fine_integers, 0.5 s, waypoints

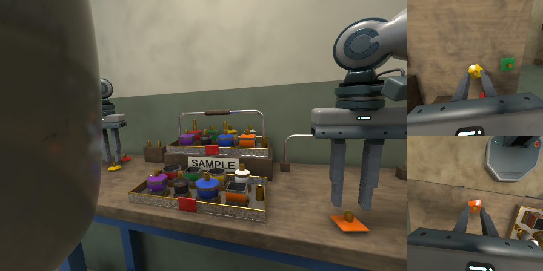R 396 -380 57, 0 0 -100, 11 99 0, 31. L 629 308 50, 0 0 -100, -3 100 0, 31. Camera 30 -207 256, 95 24 -20, 23 -97 -6
39631,-38001,5701,-1679,-31328,44,3097,62881,30783,4958,-457,31404,-17,3146

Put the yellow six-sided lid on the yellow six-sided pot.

39650,-37990,5701,-1680,-31327,36,3097,62858,30762,3125,-456,31353,-42,3146
